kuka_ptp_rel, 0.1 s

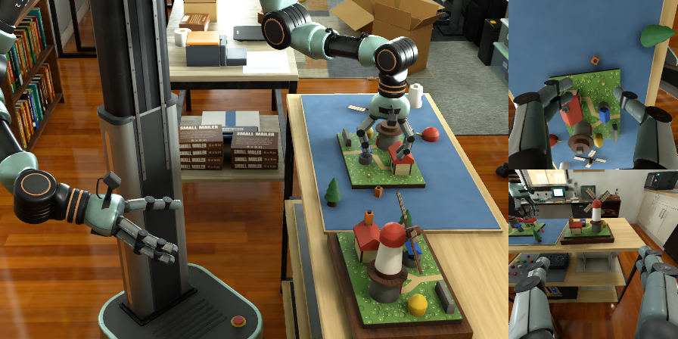R joints -17 40 82 129 -50 -18, 461 -328 190, 65 70 -29, 74 -67 3, 126, tips 0 -75 146, 12 74 147, -12 74 147. L joints 15 4 83 4 -98 37, 499 265 121, 0 0 -100, -80 -60 0, 60, tips 0 39 146, 12 -38 147, -12 -38 147. Torso joints 945. Base. Camera 1186 -832 862, -60 59 -53, 70 72 0

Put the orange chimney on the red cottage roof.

L: PTP_REL {A1 0.83, A2 -1.05, A3 -2.70, A4 -1.06, A5 1.78, A6 -3.88}
L: GRIP(59.4)
